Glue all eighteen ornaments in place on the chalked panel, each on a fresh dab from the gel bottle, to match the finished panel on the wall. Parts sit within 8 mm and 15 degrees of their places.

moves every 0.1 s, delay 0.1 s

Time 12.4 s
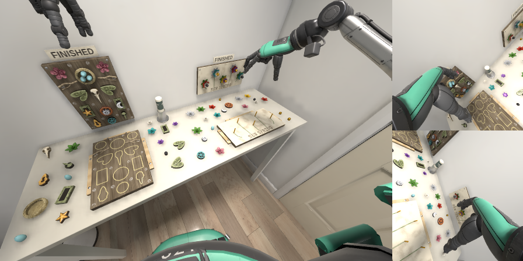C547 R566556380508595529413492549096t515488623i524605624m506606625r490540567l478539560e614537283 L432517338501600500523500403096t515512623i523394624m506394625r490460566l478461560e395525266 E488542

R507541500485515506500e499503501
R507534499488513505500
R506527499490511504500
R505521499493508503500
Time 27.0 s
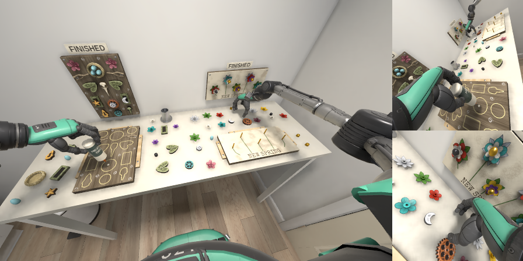C547 R564614398500600500453500588056t515511624i523582625m506583625r490540566l478539560e597553297 L414588314515597519438524425028t515475624i524432625m506432625r490457556l478458551e375535207 E488542

hold
hold
R500494499
R502489498
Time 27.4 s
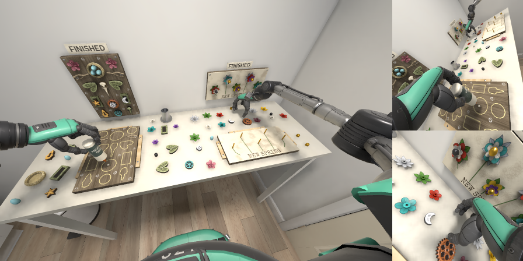C547 R564614398500600500453500588056t515511624i523582625m506583625r490540566l478539560e597553297 L414588314515597519438524425028t516475624i524432625m506432625r490457556l478458551e375535207 E488542

R509486489
R516488480
R519499475500499500500
R518510476
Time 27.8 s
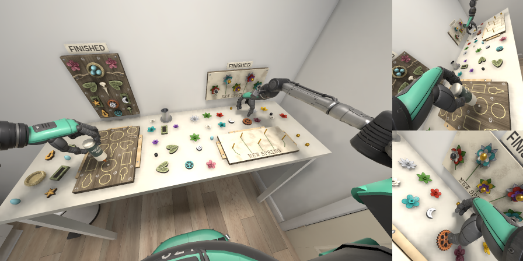C547 R569609392500600501453499588056t515511624i523582625m506583625r490540566l478539560e604550293 L414588314515597519438524425028t516475624i524432625m506432625r490457556l478458551e375535207 E488542

R513513483
R507510491
R503506496 Lt500490498
hold
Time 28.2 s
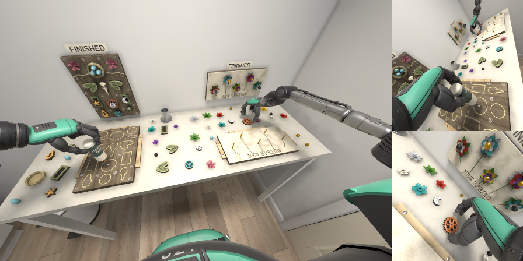C547 R574614386500600501452499588056t515511624i523582625m506583625r490540566l478539560e610550286 L414588314515597519438524425028t516475624i524432625m506432625r490457556l478458551e375535207 E488542

hold
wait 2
R500501500
R500503500
R500504500
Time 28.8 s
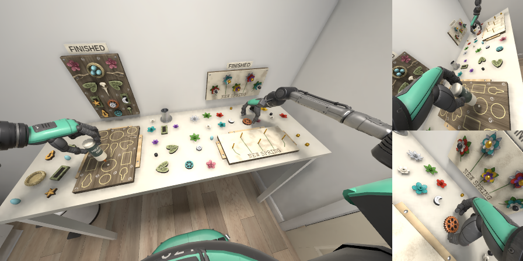C547 R574614386500600501452500588056t515511624i523582625m506583625r490540566l478539560e610550286 L414588314515597519438524425028t516475624i524432625m506432625r490457556l478458551e375535207 E488542

R500505500
R501505500
R501505500
R500505500
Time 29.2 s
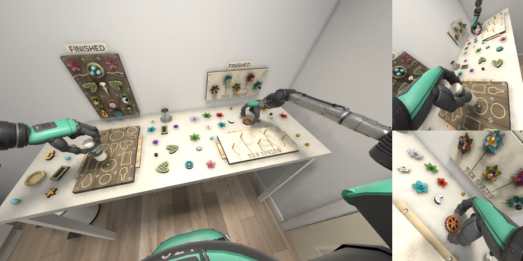C547 R574617386500600500452500588056t515511624i523582625m506583625r490540566l478539560e610551286 L414588314515597519438524425028t516475624i524432625m506432625r490457556l478458551e375535207 E488542

R499506499
R500506499
R500505500
R500505500
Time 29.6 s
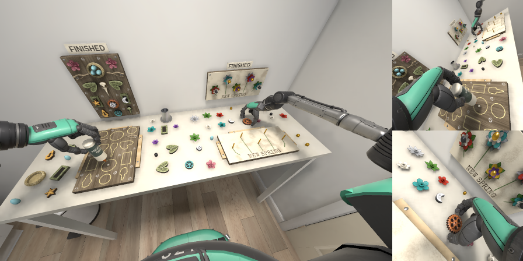C547 R574619386500600500452500588056t515511624i523582625m506583625r490540566l478539560e609552286 L414588314515597519438524425028t516475624i524432625m506432625r490457556l478458551e375535207 E488542

R500505500
R501505500
R500499499
R500499499
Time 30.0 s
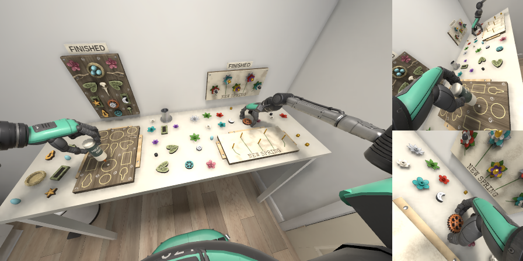C547 R574621386500600501452499588056t515511624i523582625m506582625r490540566l478539560e609553287 L414588314515597519438524425028t516475624i524432625m506432625r490457556l478458551e375535207 E488542

hold
hold
hold
hold
R501500500t500504500i500497500m500497500 Lt499491498m500504499
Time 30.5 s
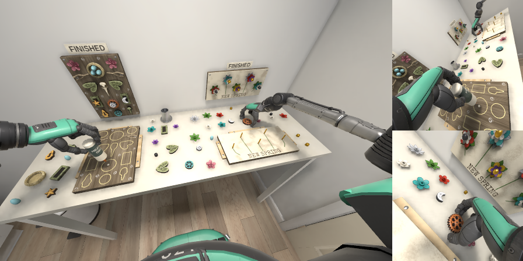C547 R574621386500600501452500588057t515511624i523582625m506583625r490540566l478539560e609553287 L414588314515597519438524425028t516475624i524432625m506432625r490457556l478458551e375535207 E488542

Rt500509500i500491500m500491500
Rt500512500i500488500m500488500
Rt499500500i500499500m500498500
Rt500503499r500501499l500500498
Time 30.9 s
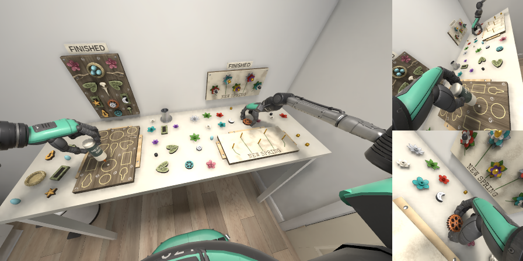C547 R574621386500600501452499588046t515515625i524575626m506577626r490540566l478539560e609553287 L414588314515597519438524425028t514475624i524432625m506431625r490457556l478458551e375535207 E488542

Rm500501499r500500498l501500497
R500500500t501507499i500498499m500498499r500500497
Rt500505500i500497500r500500497l501500498
Rl500501498
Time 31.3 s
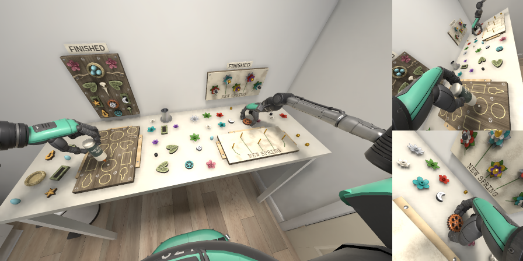C547 R574621386500600501452500588047t515516624i524577625m506579625r490540563l479539557e609553287 L414588314515597519438524425028t514475624i524432625m506431625r490457556l478458551e375535207 E488542

Rr500501498
hold
Lt501491498
hold
hold
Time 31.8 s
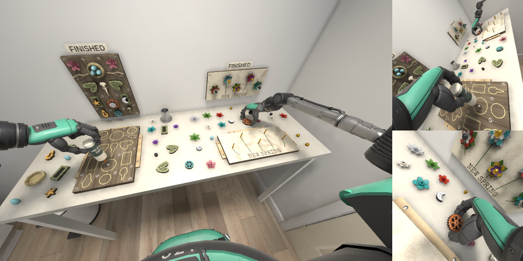C547 R574621386500600500452500588047t515516624i524577626m506578625r491541561l479540555e609553287 L414588314515597519438524425028t515475624i524432625m506431625r490457556l478458551e375535207 E488542

R500493500 L493497499
R497485499 L483494497
R485480493500499500500 L469493494
R471480487500497500500 L456493492
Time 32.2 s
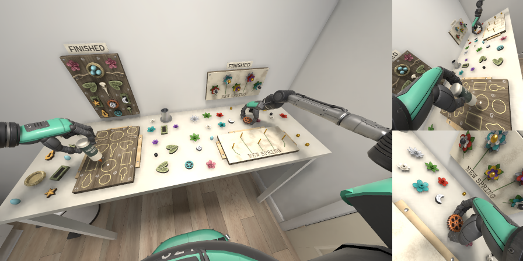C547 R571616385500600500452499587047t515516624i524577626m506578625r491541561l479540555e610551286 L406586312515597519438524425028t515475624i524432625m506431625r490457556l478458551e375533204 E488542

R459487483500495500500 L450495491
R452494483500495500500 L451498491
R449499483499495500500 L464500493
R450500483499495500500 L478499496
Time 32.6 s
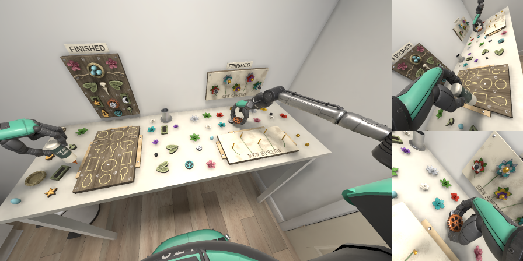C547 R555612378500600501446499584047t515516624i524577626m506578625r491541561l479540555e610550286 L388585309516597519438525425028t515475624i524432625m506431625r490457556l478458551e376532202 E488542

R449500483500495501500e490503510 L490499498
R450500484500495501500e488502512 L497499500
R449499484500494500500
R449499484500494500500
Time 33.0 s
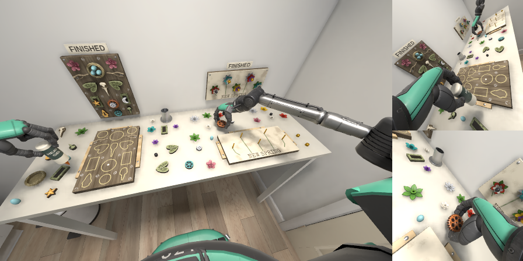C547 R532612371499600500440499580047t515516624i524577626m506578625r491541561l479540555e606552290 L384585308515597519438524425028t515475624i524432625m506431625r490457556l478458551e375532202 E488542

R449500484500495500500
R449500483499495500500
R450499483500495500500
R450499483500495500500 Lt502491498i499505498
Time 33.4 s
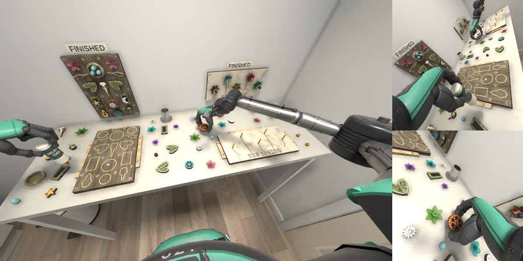C547 R510612364500600500434500575047t515516624i524577626m506578625r491541561l479540555e597556296 L384585308515597519438524425028t515475624i524432625m506431625r490457556l478458551e375532202 E488542

R451500481500495500500e473505514
R451500480500495500500
R452499478500494500500
R452499476500494501500
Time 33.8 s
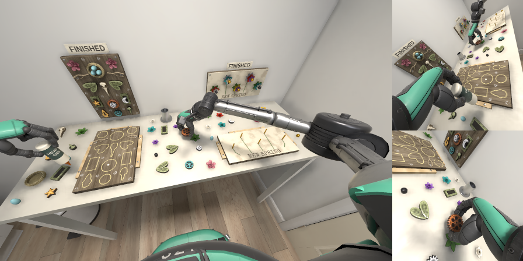C547 R488612355500600500428500569047t515516624i524577626m506578625r491541561l479540555e584559302 L384585308515597519438524425028t516475624i524432625m506432625r490457556l478458551e375532202 E488542

R454499475501495501500
R454500474500495500500t501505500m500497500e468504508
R454500474500495500500e465502507
R454499474500495500500e464503505
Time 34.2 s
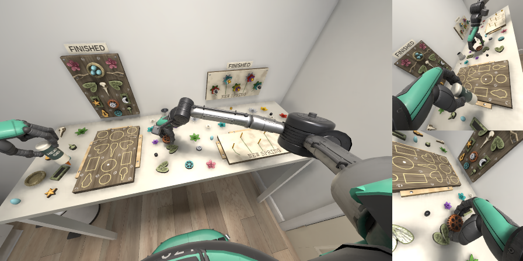C547 R467612344500600500423500563047t516516625i524577626m506578625r491541561l479540555e571561306 L384585308515597519438524425028t516475624i524432625m506432625r490457556l478458551e375532202 E488542

R454499473500495500500e463503503
R454499473500495501500
R454499474501495501500
R455500474500495500500
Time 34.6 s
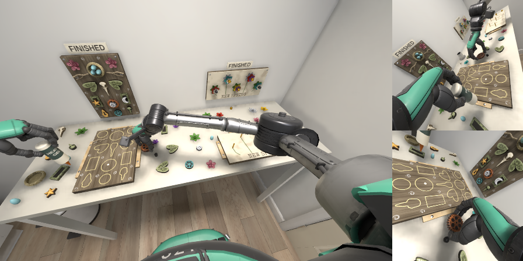C547 R447612332500600500418500557047t516516625i524577626m506578626r491541561l479540555e554563307 L384585308515597519438524425028t516475624i524432625m506432625r490457556l478458551e376532202 E488542

R455499473500495500500 Lt499491498i499504499
R454499473500495500500
R456499474500495501500e459489492
R460499477501495501500e463484493
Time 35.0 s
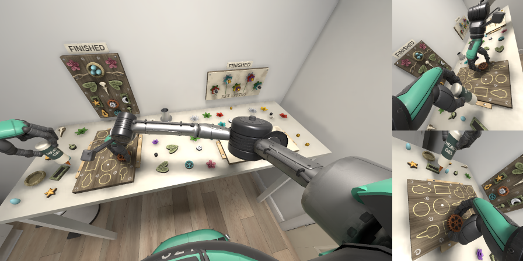C547 R427612320500600499414501551047t516516625i524577626m506578626r491541561l479540555e535563304 L384585308515597519438524425028t515475624i524432625m506432625r490457556l478458551e376532202 E488542

R471499484e472489492
R483500490500498501500
R492499495
hold
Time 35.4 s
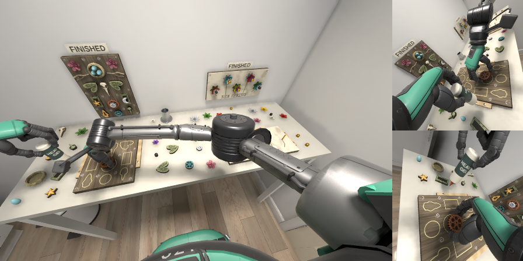C547 R415612314500600500411500546047t516516625i524577626m506578626r491541561l479540555e523559301 L384585308515597519438524425028t515475624i524432625m506432625r490457556l478458551e376532202 E488542

R500499500500500500500
hold
hold
hold
R500502502500499500500
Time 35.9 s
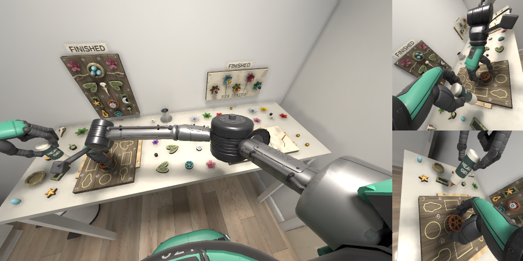C547 R415612314500600500411500546047t516516625i524577626m506578626r491541561l479540555e522559300 L384585308515597519438524425028t515475624i524432625m506432625r490457556l478458551e376532202 E488542

R500504503500498500500
R500505501
R500506500
R500506500
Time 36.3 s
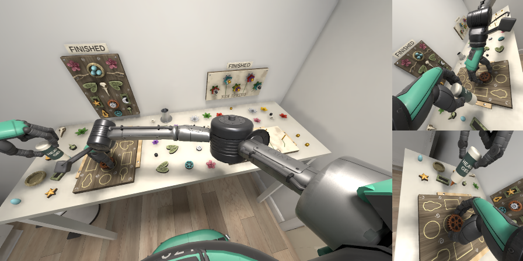C547 R415614315500600500411500545047t516516625i524577626m506578626r491541561l479540555e522560300 L384585308515597519438524425028t515475624i524432625m506432625r490457556l478458551e375532202 E488542

R500505500t500504500i500498500m500498500
Rt500501500i500499500m500499500
Rt500499500i500501500m500501500
Rt500499500i500502500
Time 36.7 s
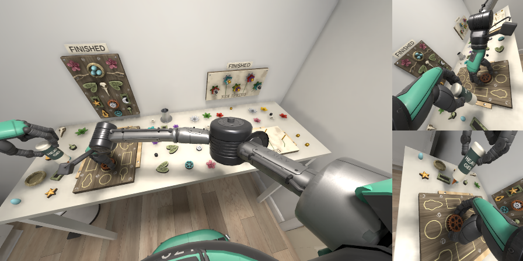C547 R415616315500600500411500545047t516515625i524577626m506578626r491541561l479540555e522561299 L384585308515597519438524425028t515475624i524432625m506432625r490457556l478458551e375532202 E488542

Rt500498500i500502500m500502500
Rt500497500i500503500m500503500
Rt500498500i500503500m500502500
Rr500500502l500500502
Rr500499503l500499502
Rl500499503
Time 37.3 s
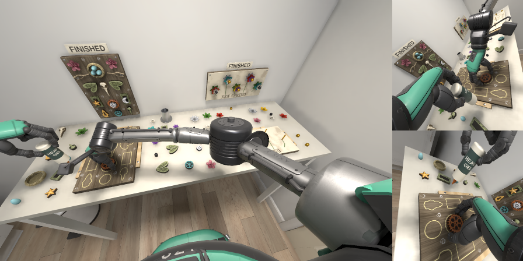C547 R415616315500600500411500545054t516512625i524581626m506582626r491541562l479540556e522561299 L384585308515597519438524425028t515475624i524432625m506432625r490457556l478458551e375532202 E488542

Rr499500502l500500502
Rt499500500r500500502l500500502
Rr500500502
R500499500 L501499499
R501493500 L506499499500499500500
R505486501t500502500i500497500m500497500 L514500499500498500500
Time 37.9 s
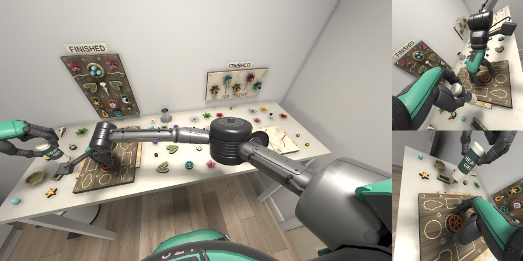C547 R415616315500600500411500545054t515512625i524581626m506582626r490540566l478539560e522561299 L384585308515597519438524425028t515475624i524432625m506432625r490457556l478458551e376532202 E488542

R520485508t500504500i500495500m500495500 L528500499499497501500t501490498i500504500
R535488514500501500500t500504500 L540499499499495501500
R545494519500502500500t500504499m500498499r500500499l501500499e543498517 L548498499499494501500
R549498520500502500500t500501500r499500500l501500500e546498514 L551498499498494501500
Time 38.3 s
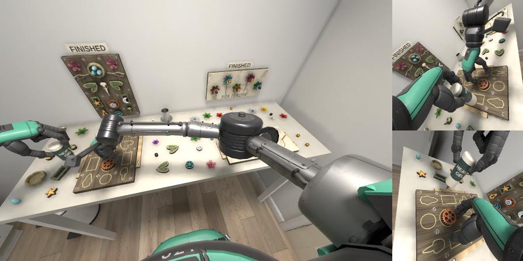C547 R425610319500600500411500546046t515515625i524577626m506577626r490540566l478539560e535559306 L398585308513597518443523421028t515475624i524432625m506432625r490457556l478458551e376529199 E488542

R550500521499502500500t500501500e547500510 L552500498498494501500
R549500520499502499500r500500501e547499506 L551502498499494501500
R549500520500502499500e546498503 L547507498499494500500
R550500521500502500500e546497500 L542511499499494500500
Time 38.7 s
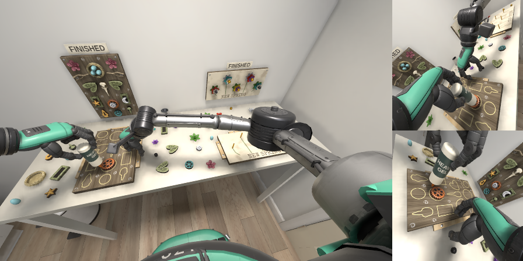C547 R447610328500600500413500549045t515517625i524577626m506577625r490540566l479539560e556559309 L420586307509598517450520416028t515475624i525432626m506432625r490457556l478458551e376530202 E488542

R550501521499502500500 L530514499499496500500
R549500521499502499500 L517514500499498500500
R549499520500502499500 L507512500
R549499520500502500500 L502509499500499500500
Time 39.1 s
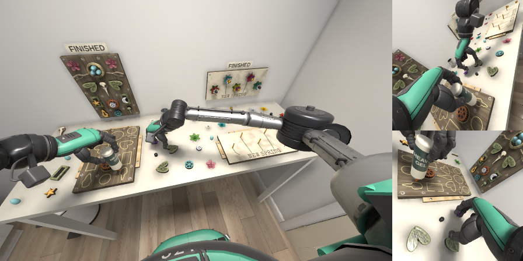C547 R466610337500600500414500551044t515517625i524577626m506577625r490540566l479539560e570558307 L431591307509598516454518413028t515475624i525432626m506432625r490457556l478458551e375535206 E488542

R549500521499502500500e538492488 L500505499
R549500521499502500500e534490488 L500500500
R549500521500502500500e532491486 L498494503
R550500521500502499500e529492485 L495490509
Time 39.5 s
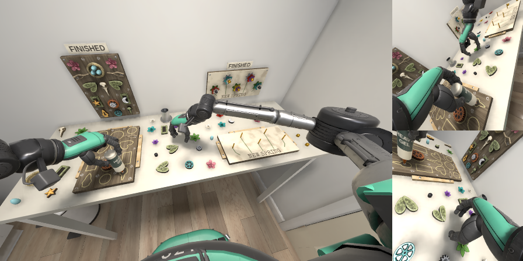C547 R488610346499600500416500554044t515517625i524577626m506577625r490540566l479539560e587554303 L431594307508598516455518413028t515475624i525432626m506432625r490457556l478458551e375536207 E488542

R550500521500502499500e527492484 L488492523
R549500521500502500500e524493484 L481496537
R548500521500502500500e521494485 L476498546
R549500522500503500500e519494486 L474499548
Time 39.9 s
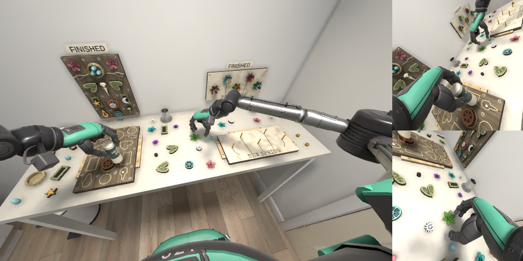C547 R510610355500600500417500556044t515517625i524577626m506577625r490540566l479539560e600551296 L426591317509598516455518413028t515475624i525432626m506432625r490457556l478458551e374541213 E488542

R549500521e516494487 L470499546e506519533
R550499521500502500500 L466498543e507513532
R550499521500502500500 L462498539
R549501521500502500500 L459500536
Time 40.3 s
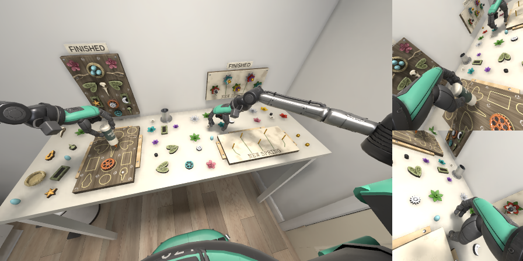C547 R531610365500600500419500559044t515517625i524577626m506577625r490540566l479539560e607549290 L413591337509598516455518413028t515475624i525432626m506432625r490457556l478458551e377550227 E488542

R549500521500502500500 L456499533
R549500521500503499500 L457500530501499501500
R549500521 L464502524
R550500521500502500500 L473504517
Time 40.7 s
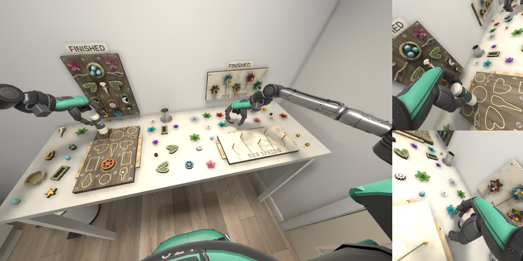C547 R553610374500600500422500562044t515517625i524577626m506577625r490540566l479539560e610548287 L395591351509598516455518413028t515475624i525432626m506432625r490457556l478458551e382554240 E488542

R550500521500502500500 L484506509
R549502521500502500500e492499508 L494507503
R546506520501502500500 L498505501
R542508519501502499500 L499500500500500501500
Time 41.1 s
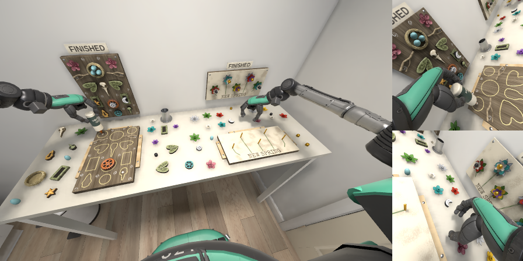C547 R578611385499600499424500565044t515517625i524577626m506577625r490540566l479539560e606549290 L387594356509598516455518413028t515475624i525432626m506432625r490457556l478458551e384556247 E488542

R530511513500502499500 L500494500
R517510507 L500488500
R508505503 L500485499
L500486499
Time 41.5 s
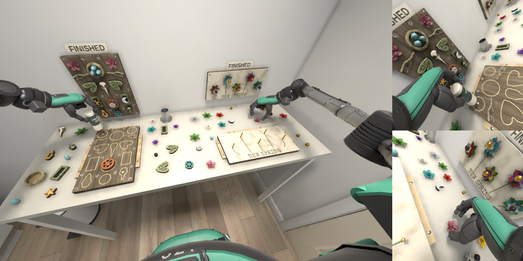C547 R588615389499600499425500566044t515517625i524577626m506577625r490540566l479539560e601551294 L387592356508598516455518413028t515475624i525432626m506432625r490457556l478458551e384555247 E488542

L500491499t502491498i499505499
hold
R500500500
hold
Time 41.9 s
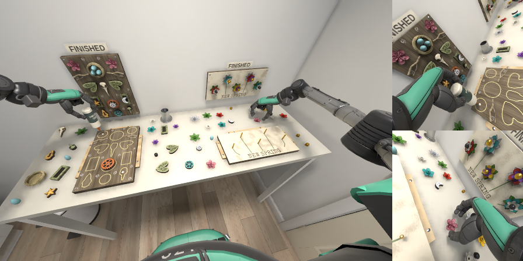C547 R589615389500600500425500566044t515517625i524577626m506577625r490540566l479539560e601551295 L387588356508598516455518413028t516475624i524432626m506432625r490457556l478458551e384554247 E488542

hold
hold
R501502500500499500500
R501504500500497500500
R501505500
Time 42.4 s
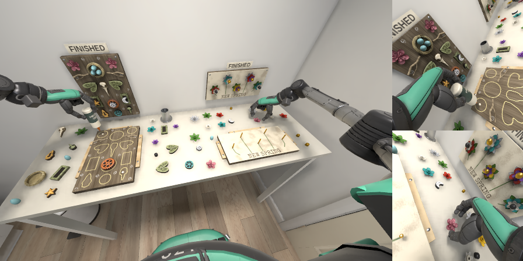C547 R589616390500600500424500565044t515517625i524577626m506577625r490540566l479539560e600552295 L387588356508598516455518413028t516475624i524432626m506432625r490457556l478458551e384554247 E488542

R500505500
R500505500 Lt500491498
R501505500
R501505500
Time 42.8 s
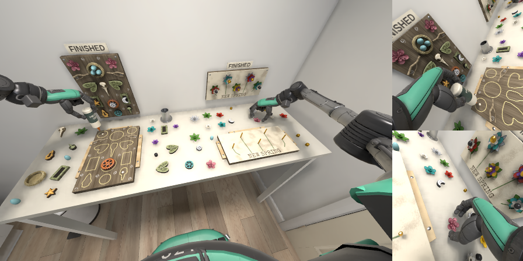C547 R589618390500600499423500564044t515517625i524577626m506577625r490540566l479539560e598553296 L387588356508598516455518413028t516475624i524432626m506432625r490457556l478458551e384554247 E488542

R500505500
R500505499
R499505499
R500505500
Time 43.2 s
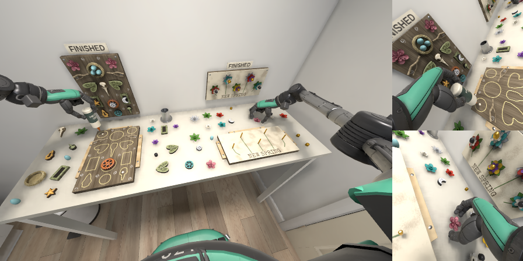C547 R589621389500600499423500564044t515517625i524577626m506577625r490540566l479539560e597554297 L387588356508598516455518413028t516475624i524432626m506432625r490457556l478458551e384554247 E488542

R500505500
R500500500
hold
R501500500
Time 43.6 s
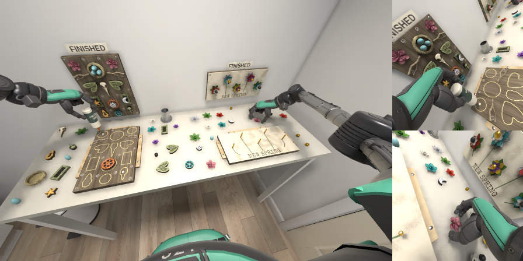C547 R589621390500600499423501564045t515517625i524577626m506577625r490540566l479539560e597554297 L387588356508598516455518413028t516475624i524432626m506432625r490457556l478458551e384554247 E488542

hold
hold
Lt499491498
Rt500506500i500493500m500495501
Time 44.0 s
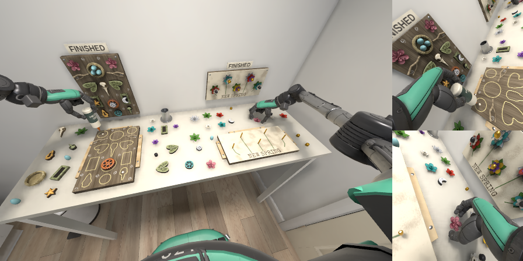C547 R589621389500600499423501564044t515518625i524577626m506577625r490540566l479539560e597554297 L387588356508598516455518413028t516475624i524432626m506432625r490457556l478458551e384554247 E488542

Rt500512500i500488500m500490501
Rt500513499i500487499m500488500
R500500500t500502500i500496500m500495500
Rt500505498i499498499m500498498r500500499l500500499
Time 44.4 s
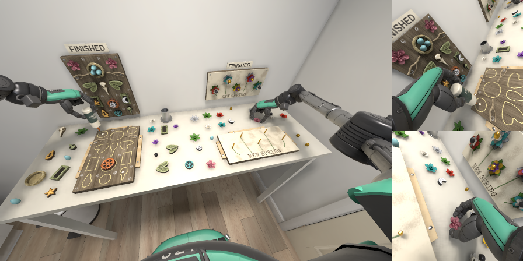C547 R589621390500600500423500564032t515522625i525568626m506570626r490540566l479539560e597554297 L387588356508598516455518413028t515475624i524432626m506432625r490457556l478458551e384554247 E488542

Rr500500497l500500498
Rm500499499l500500497
Rr500500497
Rl500501498
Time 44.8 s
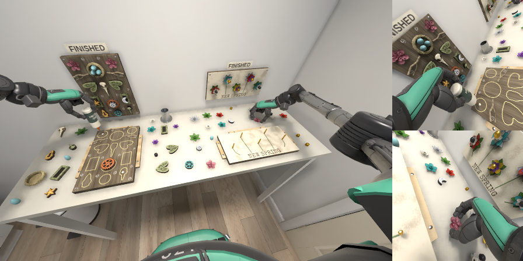C547 R589621389500600499423500564033t515522624i524568626m506571625r490540564l479539557e597554297 L387588356508598516455518413028t515475624i524432626m506432625r490457556l478458551e384554247 E488542

hold
Rr500501498l500501499
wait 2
R500493500 L502499493
R501485498 L503499485
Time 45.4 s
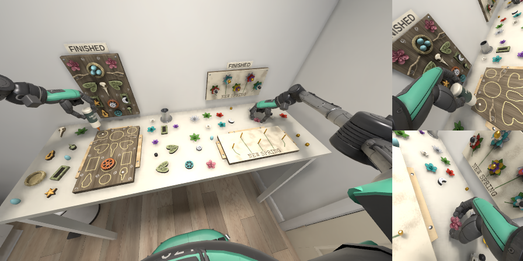C547 R589621389500600499423500564033t515522624i524568626m506571625r490541561l478541555e597554297 L387588356508598516455518413028t515475624i524432626m506432625r490457556l478458551e384554247 E488542

R503474488 L505499475
R503468477 L507500468
R499470465 L507499471t502491498
R492477458 L505499480
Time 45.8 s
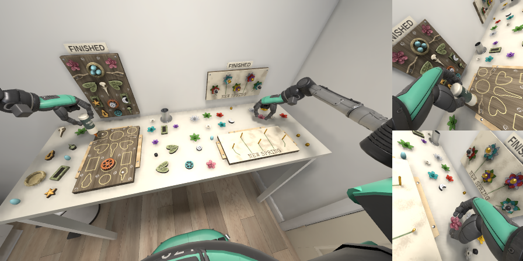C547 R590609383500600500423500564033t515522624i524569626m506572625r490541561l478541555e607550290 L390588345508598516455518413028t515475624i524432626m506432625r490457556l478458551e380553236 E488542

R483486455 L502500491
R475492455
R471495455
R471496456
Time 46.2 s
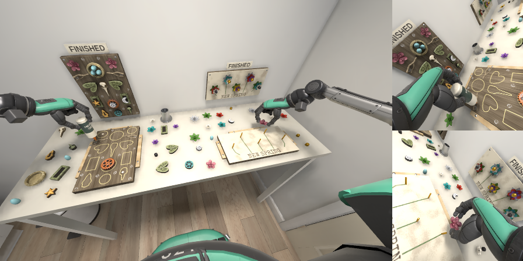C547 R582603364501600501423500564033t515522624i524569626m506572625r490541561l478541555e621542272 L390588341508598516455518413028t516475624i524432626m506432625r490457556l478458551e378552230 E488542

R473497458
R475498462
R482498473
R489499484
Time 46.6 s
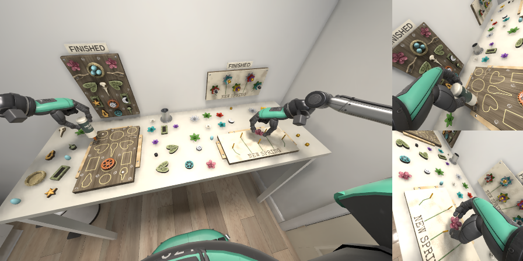C547 R571602347500600501423500564033t515522624i524569626m506572625r490541561l478541555e626535261 L390588341508598516455518413028t516475624i524432626m506432625r490457556l478458551e378552231 E488542

R495500493
R498500498t501505499m500497499
hold
R500499500499500500500 L500499499t500491498
